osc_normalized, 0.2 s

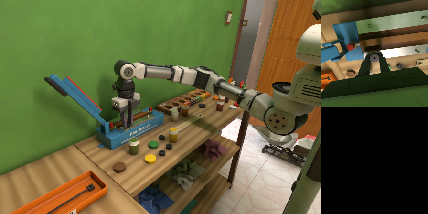R 728 303 85, 1 -1 -100, 11 -99 2, 24. Base. Camera 149 743 495, 61 -67 -42, -73 -68 4

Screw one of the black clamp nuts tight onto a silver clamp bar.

[0.000, 0.000, 0.000, -0.001, -0.001, -0.052, 0.62, 0.000, 0.000, 0.000]
